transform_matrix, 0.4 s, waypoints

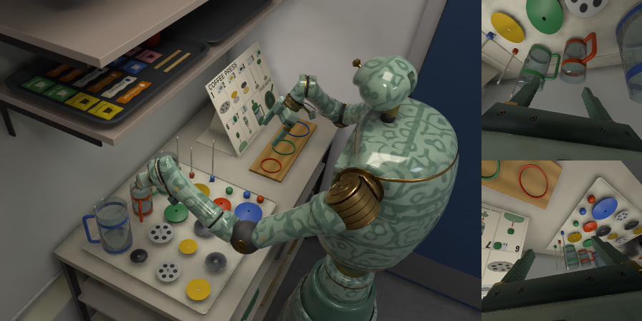R 416 -146 228, 39 32 -86, -65 76 0, 110. L 653 232 181, 52 -38 -76, 58 81 -1, 82. Base. Camera 5 1010 1165, 30 -68 -66, -89 -46 6
right matrix: -0.659 -0.646 0.386 0.416 -0.560 0.763 0.322 -0.146 -0.503 -0.004 -0.864 0.228; gripper: 0.110
left matrix: -0.625 0.580 0.523 0.653 0.441 0.814 -0.377 0.232 -0.645 -0.005 -0.764 0.181; gripper: 0.082
base: 0.000 0.000 0.000

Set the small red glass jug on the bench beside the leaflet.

right matrix: -0.659 -0.646 0.385 0.415 -0.560 0.763 0.323 -0.146 -0.503 -0.003 -0.864 0.227
left matrix: -0.614 0.562 0.555 0.687 0.420 0.827 -0.373 0.245 -0.668 0.004 -0.744 0.169; gripper: 0.083
